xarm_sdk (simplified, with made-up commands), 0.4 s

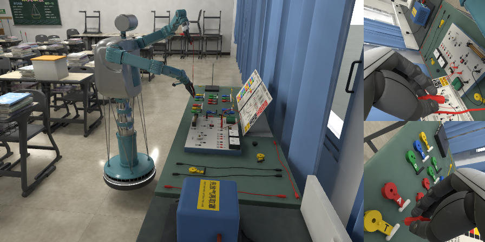R 568 56 124, 45 -8 -89, 17 98 0, 5, tips 16 35 124, 24 53 125, 7 55 125. L 544 38 545, 45 4 -89, -9 100 0, 5, tips 15 -35 124, 24 -55 125, 6 -57 125. Base. Camera 743 -1997 759, -12 91 -39, 99 13 0
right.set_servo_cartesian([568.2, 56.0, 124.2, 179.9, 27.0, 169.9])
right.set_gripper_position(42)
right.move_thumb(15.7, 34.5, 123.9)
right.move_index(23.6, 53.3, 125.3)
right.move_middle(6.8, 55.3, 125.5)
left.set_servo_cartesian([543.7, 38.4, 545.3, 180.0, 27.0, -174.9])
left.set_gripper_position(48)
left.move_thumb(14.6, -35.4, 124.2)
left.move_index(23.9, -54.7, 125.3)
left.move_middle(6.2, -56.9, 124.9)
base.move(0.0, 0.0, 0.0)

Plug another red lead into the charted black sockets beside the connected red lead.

right.set_servo_cartesian([566.1, 52.1, 127.2, 179.9, 27.0, 169.9])
right.set_gripper_position(0)
right.move_thumb(16.3, 44.3, 120.8)
right.move_index(22.1, 47.6, 123.3)
right.move_middle(5.6, 48.5, 122.3)
left.set_servo_cartesian([542.5, 40.0, 538.3, 180.0, 27.0, -174.9])
left.set_gripper_position(0)
left.move_thumb(15.7, -41.9, 122.2)
left.move_index(22.8, -51.2, 124.3)
left.move_middle(6.0, -54.7, 123.7)
base.move(0.1, -0.2, 0.0)
